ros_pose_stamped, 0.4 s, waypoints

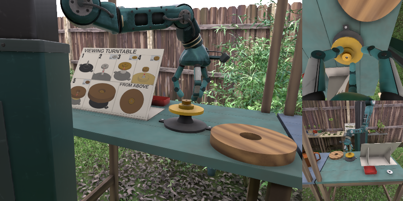R 190 -417 118, -1 1 -100, -48 88 1, 53, tips 0 -35 153, 29 17 153, -30 18 152. Base. Camera -452 -240 239, 97 -7 -22, -6 -100 3
pose: {position: {x: 0.1901, y: -0.4166, z: 0.1178}, orientation: {x: 0.246, y: -0.969, z: -0.005, w: 0.005}}
gripper: {position: 0.0530}
thumb: {thumb_x: 0.0000, thumb_y: -0.0355, thumb_z: 0.1526}
index: {index_x: 0.0294, index_y: 0.0169, index_z: 0.1527}
middle: {middle_x: -0.0303, middle_y: 0.0175, middle_z: 0.1522}
base: {forward: 0.0000, left: 0.0000, turn_left: 0.000}

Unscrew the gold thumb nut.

pose: {position: {x: 0.2167, y: -0.4083, z: 0.0958}, orientation: {x: 0.246, y: -0.969, z: -0.018, w: 0.006}}
gripper: {position: 0.0248}
thumb: {thumb_x: 0.0000, thumb_y: -0.0196, thumb_z: 0.1476}
index: {index_x: 0.0104, index_y: 0.0061, index_z: 0.1454}
middle: {middle_x: -0.0111, middle_y: 0.0065, middle_z: 0.1459}
